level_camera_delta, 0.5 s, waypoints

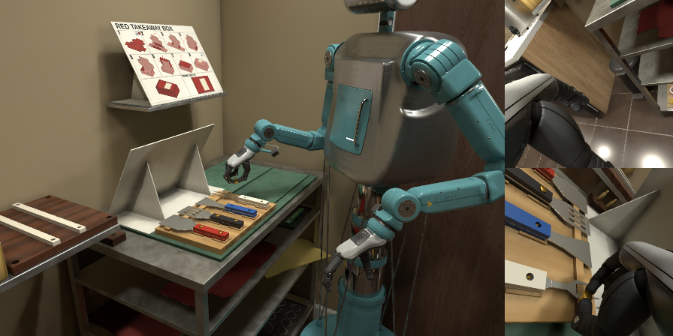R -61 488 1251, -11 99 13, -89 -4 -45, 2, tips 18 34 106, 18 57 108, 6 45 64. L 237 548 759, 0 100 0, 96 0 26, 96, tips 15 12 123, 21 -106 124, 4 -106 125. Base. Camera 1432, 0 32 95, 100 0 0

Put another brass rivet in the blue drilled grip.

R491514390509529507498t500503499i501496498m500500500 L500500500 B500500500
